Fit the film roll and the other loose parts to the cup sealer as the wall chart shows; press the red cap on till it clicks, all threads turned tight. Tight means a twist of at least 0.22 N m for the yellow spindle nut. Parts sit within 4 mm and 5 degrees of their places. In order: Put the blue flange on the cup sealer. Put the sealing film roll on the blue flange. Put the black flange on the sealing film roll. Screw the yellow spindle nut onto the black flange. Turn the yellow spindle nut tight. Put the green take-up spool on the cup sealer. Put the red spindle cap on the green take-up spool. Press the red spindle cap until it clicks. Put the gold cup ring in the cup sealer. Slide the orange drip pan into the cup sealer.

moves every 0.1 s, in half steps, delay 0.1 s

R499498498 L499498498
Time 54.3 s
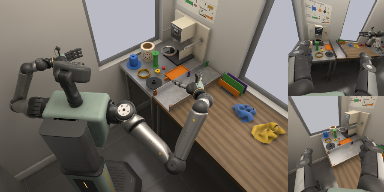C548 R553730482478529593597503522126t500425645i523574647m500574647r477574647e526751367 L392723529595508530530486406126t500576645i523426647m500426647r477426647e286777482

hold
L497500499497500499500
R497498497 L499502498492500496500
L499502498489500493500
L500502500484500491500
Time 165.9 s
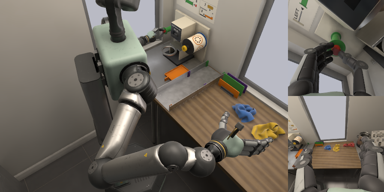C548 R576660352575528560562503421126t500425645i523574647m500574647r477574647e461681328 L525775673581501558528587460013t500515643i523486647m500484646r477486647e438726579

L515496512t500499500i500501499m500502500r500501499
L492494496t500501501i500499500m500501500r500499500e480492503
L469498477497498499500t500502501i500497501m500500501r500497501e448486497
L449506450490492497500t500502501i500496501m500499500r500496501e421486486
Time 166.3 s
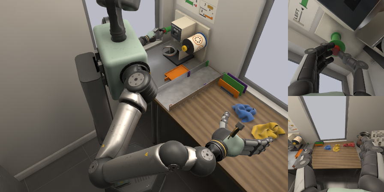C548 R577660353575529560561503421126t500425645i523574647m500574647r477574647e461681329 L524775672581501558528587460014t500515643i523487646m500484646r477487646e433724579

L440512432483484495500t500506501i500492501m500495501r500493501
L451514426479478495500t500510501i500490500m500492500r500490500
L465516430475476494500t500513501i500489500m500489500r500489500
L472524433472474493500t500514501i500488500m500488500r500488500
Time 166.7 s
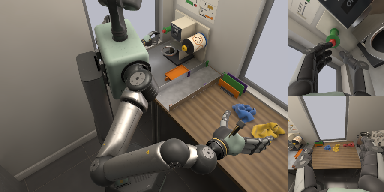C548 R577660353575529560562503421126t500425645i523574647m500574647r477574647e461681329 L514778658573507568536580452026t500521644i523479647m500478646r477479647e416723573

L475524437473472495500t500514500i500488500m500488500r500488500
L476526437471474495500t500513500i500488500m500488500r500488500
L474524437472474493500t500513500i500489500m500488500r500489500e472508461
L471524436473474495500t500513500i500489500m500488500r500489500
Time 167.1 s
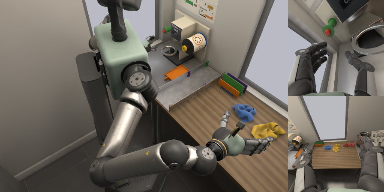C548 R577660353575529560562503421126t500425645i523574647m500574647r477574647e461681329 L508783646561519577548569446052t500535645i523466647m500466646r477466647e410725566

L473524435473474495500t500513500i500488500m500488500r500488500
L474524437473474495500t500513500i500488500m500488500r500488500
L474524437473474495500t500512500i500488500m500488500r500488500
L474522437473474495500t500512500i500488500m500488500r500488500
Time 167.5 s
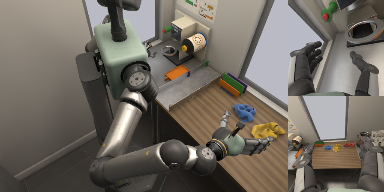C548 R577660353575529560562503421126t500425645i523574647m500574647r477574647e461681329 L501790630544535583564553444084t500551645i523451647m500449647r477451647e405729553

L476524437470474494500t500512500i500489500m500489500r500489500e492516454
L474524439472474493500t500511500i500490499m500490500r500490499
L472524440473474495500t500508500m500495500
L472524440471474495500
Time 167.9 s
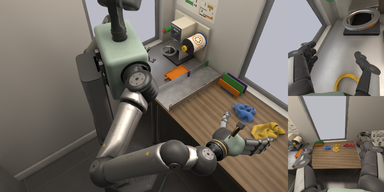C548 R577660353575529560562503421126t500425645i523574647m500574647r477574647e461681329 L495795616530551581577538448111t500564645i523437647m500436647r477437647e404733542

L474524439471474495500t500502500
L474526437473474495500i500499500r500499500e501512455
L474526439473476495500
L472524440471474495500
